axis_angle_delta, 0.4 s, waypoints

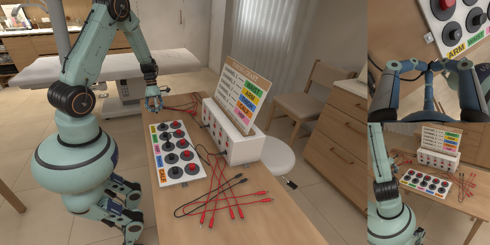R 286 221 53, 2 -37 -93, -83 -53 19, 10, tips 0 -12 133, 11 6 130, -12 7 132. Base. Camera 232 -704 612, 18 80 -57, 97 -24 -2

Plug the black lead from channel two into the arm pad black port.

position: 2.4 -1.4 -0.1; rotation: 0.84 -0.55 0.04 15.0; gripper: 0.8; thumb: 0.0 0.2 -0.1; index: 0.1 0.0 0.1; middle: 0.1 -0.3 -0.1
base: 0.0 0.0 0.0
